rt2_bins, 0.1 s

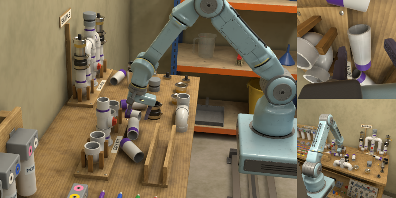R 591 42 70, 25 3 -97, -96 -12 -26, 58. Base. Camera 320 1687 903, 11 -90 -42, -99 -14 3

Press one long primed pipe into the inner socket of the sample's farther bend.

0 130 128 121 128 128 128 50 128 128 128
